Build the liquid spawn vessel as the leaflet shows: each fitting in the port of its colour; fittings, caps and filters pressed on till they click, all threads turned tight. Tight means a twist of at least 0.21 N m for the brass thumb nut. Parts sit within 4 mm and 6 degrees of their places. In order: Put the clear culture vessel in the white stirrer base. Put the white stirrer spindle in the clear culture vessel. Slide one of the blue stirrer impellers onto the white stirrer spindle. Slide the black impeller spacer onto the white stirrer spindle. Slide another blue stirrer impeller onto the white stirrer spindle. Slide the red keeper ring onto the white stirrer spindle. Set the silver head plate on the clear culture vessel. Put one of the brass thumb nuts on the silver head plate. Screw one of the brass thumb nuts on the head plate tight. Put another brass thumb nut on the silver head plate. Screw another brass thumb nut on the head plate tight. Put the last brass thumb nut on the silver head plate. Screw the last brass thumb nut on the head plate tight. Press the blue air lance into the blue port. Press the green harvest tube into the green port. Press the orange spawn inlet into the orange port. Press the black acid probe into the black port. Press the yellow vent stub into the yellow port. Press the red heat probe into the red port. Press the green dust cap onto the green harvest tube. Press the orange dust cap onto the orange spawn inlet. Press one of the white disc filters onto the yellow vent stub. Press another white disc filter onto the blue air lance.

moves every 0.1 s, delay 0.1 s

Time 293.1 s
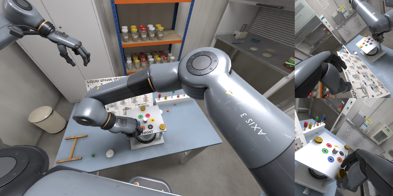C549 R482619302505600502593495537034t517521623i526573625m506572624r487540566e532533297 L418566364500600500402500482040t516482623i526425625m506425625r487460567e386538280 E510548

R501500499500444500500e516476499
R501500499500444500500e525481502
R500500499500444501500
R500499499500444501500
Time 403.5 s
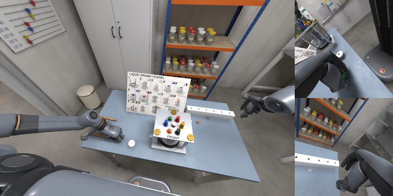C549 R628614327500600500564500577040t517518623i526575625m506575624r487540566e626528229 L452665309500600500401500516018t517472623i525437625m506439625r487460567e382559274 E510548

Lt500496500i499505500m500506500
Lt500496500i499506500m500506499
Lt500501500i499506500m500501499
Lt500501500i499506500
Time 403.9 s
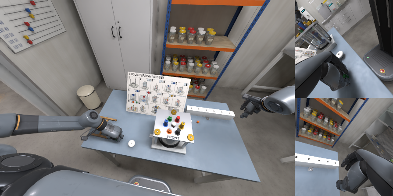C549 R628614327500600500564500577040t517518623i526575625m506575624r487540566e626528229 L452665309500600500401500516010t517470624i524444625m506444625r487460567e382559274 E510548

Lt500494499i500502499m500504499
Lt501485497i500504498m500507498r500500498
L500498500500501500500t502482495i500505497m500508497r500500497
L502490500500502500500m500508496
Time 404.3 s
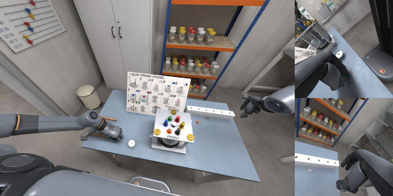C549 R628614327500600500564500577040t517518623i526575625m506575624r487540566e626528229 L452665309500600500401500517007t517468624i524445625m506444625r487460565e382559274 E510548

L505481501500503500500i499508497m500510495r500500497
L515470503500507500500r500500497
L527461504500510500500r500500497
L534456506500511500500t500484495m500511495r500500497
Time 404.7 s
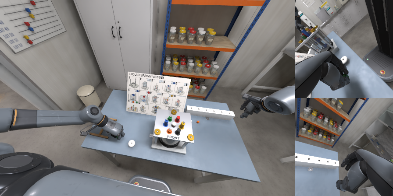C549 R628614327500600500564500577040t517518623i526575625m506575624r487540566e626528229 L461650311500600501404499528006t517468624i524445624m506445625r487459561e382554277 E510548

R501500500 L538454506499511500500t500485495m500510495
R500500500 L540454506499511500500r500499497
L540455506500510500500
L541455506500510500500i499507497
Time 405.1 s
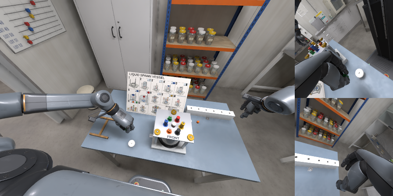C549 R628614327500600500564500577040t517518623i526575625m506575624r487540566e626528229 L478630314499600501410499543006t517468623i524446624m506445625r487459558e387553286 E510548

Re500501500 L542456505500511499500r500499499e522498532
L543457506499511500500
L544457507499510500500
L545459506500511500500
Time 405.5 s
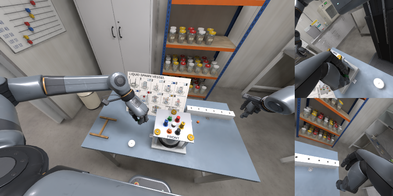C549 R628614327500600500564500577040t517518623i526575625m506575624r487540566e626528229 L497611316500600500418500557006t517468623i524446624m506445625r487458557e398552300 E510548

L546460506500512500500
L548463507500512499500t501483495m500511495
L549468507500512499500t501481494m500512494
L550479507500514500500t501479493i499508497m500513493
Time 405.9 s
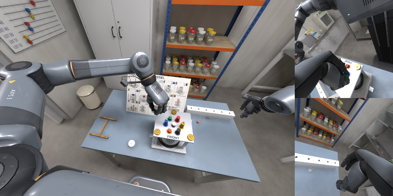C549 R628614327500600500564500577040t517518623i526575625m506575624r487540566e626528229 L516597319500600499429500570006t517468624i524446624m506445625r486458557e419550315 E510548

L547493506501515500500i499509497
L532510504501511499500
L515522502501506499500
L503521501500503499500
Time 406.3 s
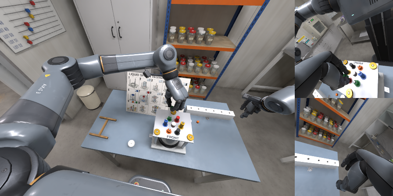C549 R628614327500600500564500577040t517518623i526575625m506575624r487540566e626528229 L530600321500600500441500581006t517468624i524446625m506445625r486458557e436553320 E510548

L499514500t501482494i499507497m500512494r500499499
L499510500t501485496i500506498m500511495
L500507500
hold
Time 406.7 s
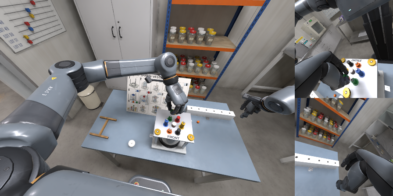C549 R628614327500600500564500577040t517518623i526575625m506575624r487540566e626528229 L531605322500600500442500582006t517468624i524446625m506445625r486457556e437555320 E510548

Lt500484495
hold
hold
L500500499
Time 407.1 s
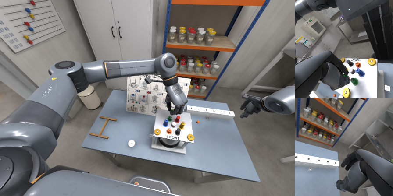C549 R628614327500600500564500577040t517518623i526575625m506575624r487540566e626528229 L531605322500600500442500582006t517468624i524446625m506445625r486457556e437555320 E510548

hold
L500502499
L500504499501500498500
L499508499501500497500
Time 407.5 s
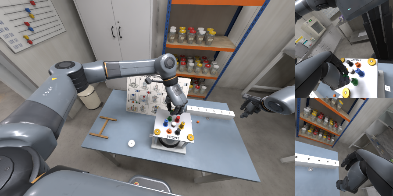C549 R628614327500600500564500577040t517518623i526575625m506575624r487540566e626528229 L531606321501600501442500582006t517468624i524446625m506445625r486457556e436556320 E510548

L498511499501500497500
L499514499
L500515500
L500513500
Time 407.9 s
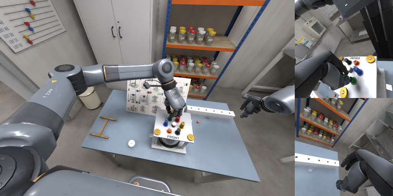C549 R628614327500600500564500577040t517518623i526575625m506575624r487540566e626528229 L531611321504600501442501582006t517468624i524446625m506445625r486457556e435559320 E510548

L500510499
L500505499
hold
hold
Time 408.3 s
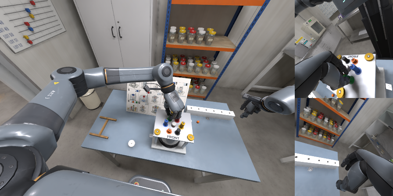C549 R628614327500600500564500577040t517518623i526575625m506575624r487540566e626528229 L530614321504600501442501582006t517468624i524446625m506445625r486457556e435560319 E510548

L500500500500499500500t500492498i500503499m500506497
L500500500500498500500t499500500i500501500m500501500
Lt500501500i500499500m500499500
Lt500501500i500498500m500498500
Lt500501500i500497500m500498500
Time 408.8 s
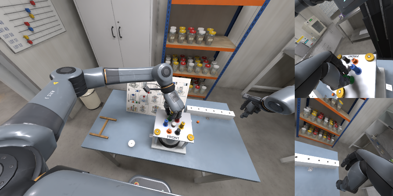C549 R628614327500600500564500577040t517518623i526575625m506575624r487540566e626528229 L530614321504600501441501581010t516471624i524445625m506443626r486457556e435560319 E510548

Lt500502500i500497500m500497500
Lt500506500i501491500m500491499r500502504
Lt500504500m500493499r500501505
Lt500500499r500501505
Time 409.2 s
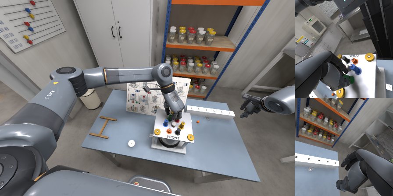C549 R628614327500600500564500577040t517518623i526575625m506575624r487540566e626528229 L530614321504600501441501581020t516474624i525438625m506437625r487458558e435560319 E510548

L500499500t500497500r500501506
L500495501500501501500t500497500
L500491501499502501500r500501504
L499490502499501502500
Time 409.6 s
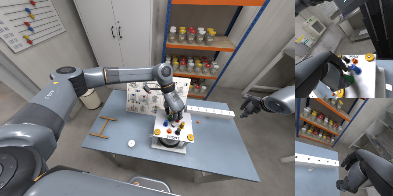C549 R628614327500600500564500577040t517518623i526575625m506575624r487540566e626528229 L530613321503600501442501581021t516472624i525435625m506435625r487459565e436559320 E510548

L499492503499500503500
Lr500500501
L499499501500500501500
hold
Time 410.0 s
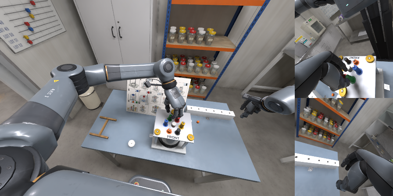C549 R628614327500600500564500577040t517518623i526575625m506575624r487540566e626528229 L530610322500600500442500581021t516472624i525435625m506435625r487460567e437558320 E510548

hold
Lt500495500i500504500m500504500
Lt500493500i499506500m500506500
Lt500493500i499507500m500506500
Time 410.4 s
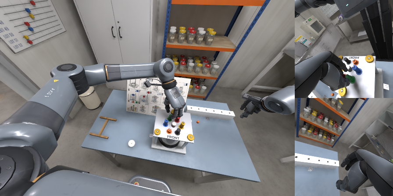C549 R628614327500600500564500577040t517518623i526575625m506575624r487540566e626528229 L530610322500600500442500581012t516467624i525439625m506439625r487460567e437558320 E510548

Lt500494499i499507499m500506499
Lt500494499i499507499m500506499
Lt500495500i499506500m500505500
Lt500496500i500504500m500505500
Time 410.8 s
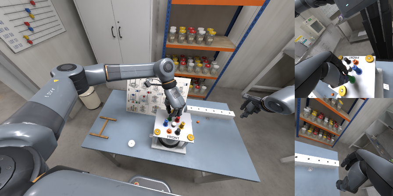C549 R628614327500600500564500577040t517518623i526575625m506575624r487540566e626528229 L530610322500600500442500581000t516461623i524446625m506445624r487460567e437558320 E510548

Lt500499500i500501500m500501500
Lt502488496i499507497m500506497r500500499
Lt504474488i499514494m500512493r500500497
L500501500t505470484i499517492m500514492
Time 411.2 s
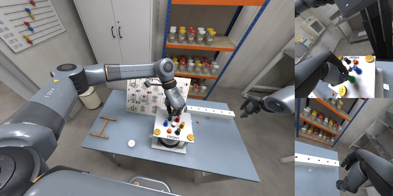C549 R628614327500600500564500577040t517518623i526575625m506575624r487540566e626528229 L530610322500600500442500581000t516456622i524448624m506451623r487460565e437558320 E510548

L500504500t503479490i499513495m500508496r500500497
L500509499t502488495i499508497m500503499r500500497
L500511499t501497498i500504498m500499500r500500497
L500511500t500502500i500501500m500497502r500500497
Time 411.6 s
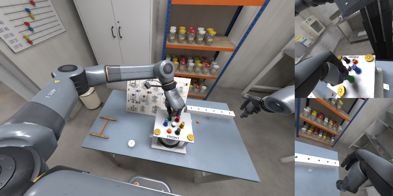C549 R628614327500600500564500577040t517518623i526575625m506575624r487540566e626528229 L530612322500600500442500581000t516457622i524448625m506451622r487460562e437559320 E510548

L499516501t501498499i500503499m500498501r500500497
L499518501t500497499r500499499
L499518500t500496499r500499502
L499518501r500500503
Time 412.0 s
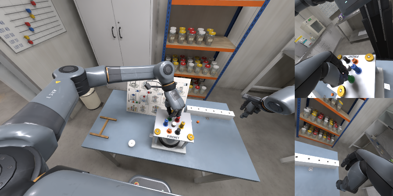C549 R628614327500600500564500577040t517518623i526575625m506575624r487540566e627528230 L531613323501600501442500581000t517457622i524447625m506451622r487459560e438559321 E510548

Lm500499502r500500503
R502501502
R501501501500501500500 L499515501t501496500r500500501
R498501496500506500500 L499500501t500505501i500496500m500490503r500501502
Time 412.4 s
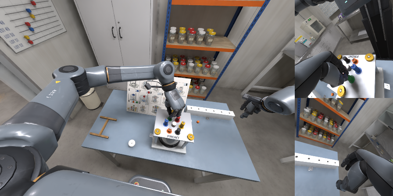C549 R628614327500600500564500576040t517518623i526575625m506575624r487540566e627528230 L531613323501600501442500581000t517457622i524447625m506451622r487459563e438559321 E510548

R493501488499512500500 L497483502499498501500t500522503i502479502m500478504r500501503
R483506474499518500500 L487470506499492500500t500533501i503470500m500467502r500500503
R473511463500524500500 L473466511500485500500t500529500m500476500r500500502
R468516463500528499500 L459475516500481500500i501486498m500484499
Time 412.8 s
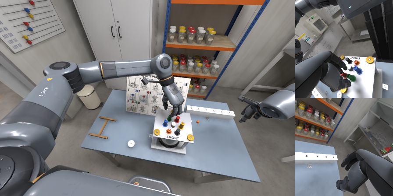C549 R620618314499600501585500552040t517518623i526575625m506575624r487540566e626529226 L522601326500600501430500571054t517489624i527418625m506419625r487460566e429554319 E510548

R466521470499529499500 L451487522500479500500
R468527482499529500500 L448498526499479500500t500502500
R470530494499530500500 L448504527499480500500i500499500
R472531507499530500500 L448507526499481500500
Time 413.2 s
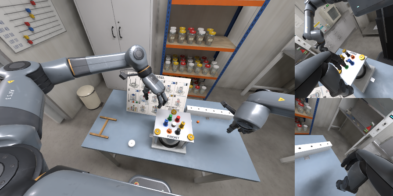C549 R608628308500600501599500516040t517518623i526575625m506575624r487540566e625527245 L502600335500600500413500549062t517493624i527415625m506414625r487460566e408550308 E510548

R474531518499530500500 L448508524500481500500
R476531530499530500500 L448510524500480500500
R478531540500529500500 L449512524500481501500
R482529546500526500500 L451515524500481501500
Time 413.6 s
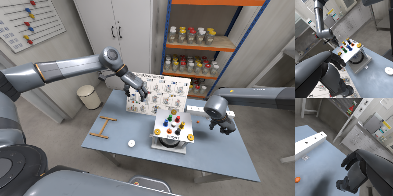C549 R598641320500600500596500471040t517518623i526575625m506575624r487540566e614538275 L480604345500600500402500522062t517493624i527414625m506414625r487460566e394548295 E510548

R487526548500524500500 L451516524500480500500
R492520542501519500500 L455516521500481500500e486492479
R495514532501514500500 L461515517500483500500
R498510521501510500500 L473513512500485500500
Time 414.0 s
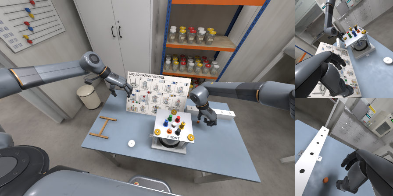C549 R593650339500600499581500442040t517518623i526575625m506575624r487540566e601551288 L458611355501600500400500490062t517493624i527414625m506414625r487460566e388545286 E510548

R500507513501507500500 L485511507500489501500
R501505508501505500500 L493506503500494501500
R501503504501503500500
hold
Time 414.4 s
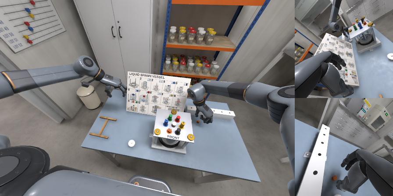C549 R593652342500600500577500436040t517518623i526575625m506575624r487540566e597556291 L455614356500600500402500482062t517493624i527414625m506414625r487460566e387545284 E510548

R499500501 L500500499
hold
hold
R501506501t500502500i500497500m500497500
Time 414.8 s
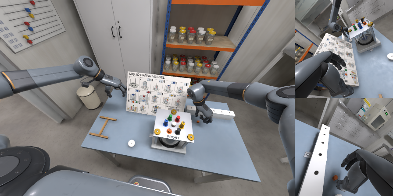C549 R592652342500600500577500437040t517518623i526575625m506575624r487540566e597556291 L455614356500600500402500482062t517493624i527414625m506414625r487460566e387545284 E510548

R501512502t500504500i500495500m500495500
R500518502
R500521501t500504500i500495500m500495500
R500519500i500495500m500495500
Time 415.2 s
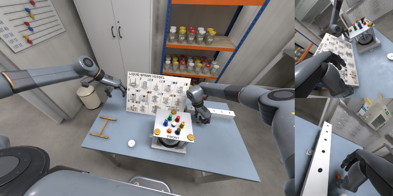C549 R593660343500600500577500437031t517522623i526570625m506570624r487540566e594561292 L455614356500600500402500482062t517493624i527414625m506414625r487460566e387545284 E510548

R500515500t500503500i500495500m500495500
R500508500t500503500i500495500m500495500
Rt500503500i500495500m500495500
Rt500503500i500495500m500495500
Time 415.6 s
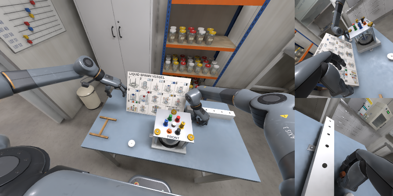C549 R593664343500600500577500437022t517525623i525563625m506563624r487540566e593564292 L455614356500600500402500482062t517493624i527414625m506414625r487460566e387545284 E510548

Rt500504500i500495500m500495500
Rt500504500i500495500m500495500
Rt500504500i500495500m500495500
Rt500504500i499495500m500495500
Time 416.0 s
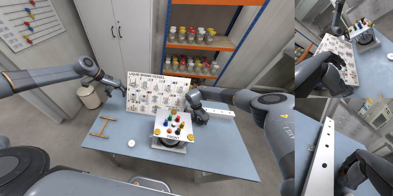C549 R593664343500600500577500437010t517529623i524556625m506557625r487540566e593564292 L455614356500600500402500482062t517493624i527414625m506414625r487460566e387545284 E510548

Rt500501500i499495500m500497500
Rt500504499i500498499m500498499
R500499499500501500500t501512497i500495498m500495497r500500498
R500491499t501519494i499493496m500493495r500500497
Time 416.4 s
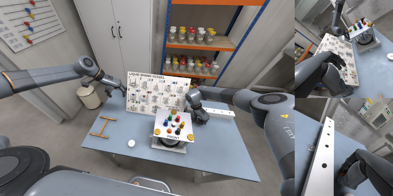C549 R593663343500600500577500436008t517530623i524554625m506556625r487540566e593564292 L455614356500600500402500482062t517493624i527414625m506414625r487460566e387545284 E510548

R499480500500502500500t501514496i500494498m500494497
R496467498500506500500t501514496i499493498m500492497r500500497
R491456495500511500500r500500497
R486450491500515500500t501514496i499492497m500491496
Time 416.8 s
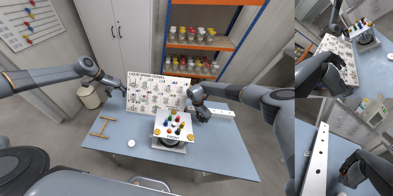C549 R591650342500600501571501429006t517532623i524554625m506556625r487540562e597556291 L455614356500600500402500482062t517493624i527414625m506414625r487460566e387545284 E510548

R480448488499517500500t501517495i499491496m500490495r500500497
R475450485499518500500t501519494
R472451483499520500500t502520493i499491496m500489495r500501497e506475494
R470453481499521500500e505479495
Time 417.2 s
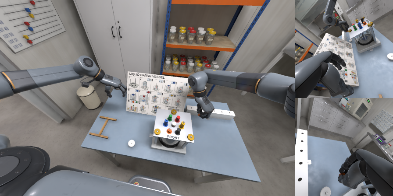C549 R579625334500600501546501411006t517532623i524553624m506555625r487541558e601544288 L455614356500600500402500482062t517493624i527414625m506414625r487460566e387545284 E510548

R467455480499521500500
R465457479499522500500m500489494r500501499
R464460478499522500500
R462462477499523500500
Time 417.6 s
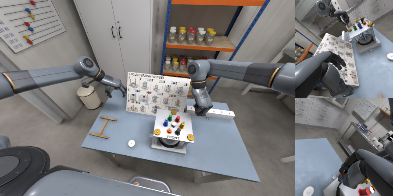C549 R563608325501600501515501401005t518532623i524554624m506555625r487542557e604538284 L455614356500600500402500482062t517493624i527414625m506414625r487460566e387545284 E510548

R460464476499525500500
R458466475499526501500
R457470474499527501500e505488491
R457478474499528501500
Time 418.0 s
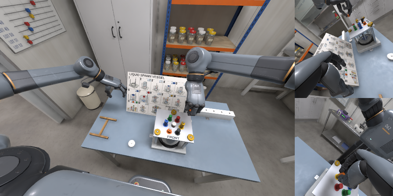C549 R548595315501600501481501402005t518532623i524554624m506555625r487542557e607533281 L455614356500600500402500482062t517493624i527414625m506414625r487460566e387545284 E510548

R458487474499528501500
R463502478499527501500
R470516482499525501500
R481524489499519501500
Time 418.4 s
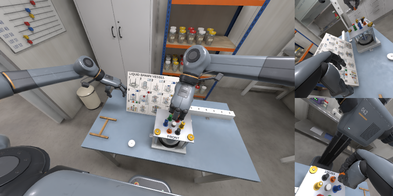C549 R531596305500600500442500419005t518532623i524554624m506555625r487542557e609532278 L455614356500600500402500482062t517493624i527414625m506414625r487460566e387545284 E510548

R491525495500511501500
R497521498500505501500
R499515499t500516495i499492497m500490495r500501499
R500509500t500513496i500494498m500492496
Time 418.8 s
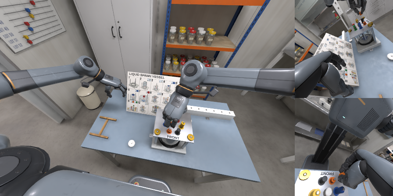C549 R529603304500600500436500423006t518532623i524554624m506555625r486542557e610536278 L455614356500600500402500482062t517493624i527414625m506414625r487460566e387545284 E510548

R500506500
hold
hold
hold
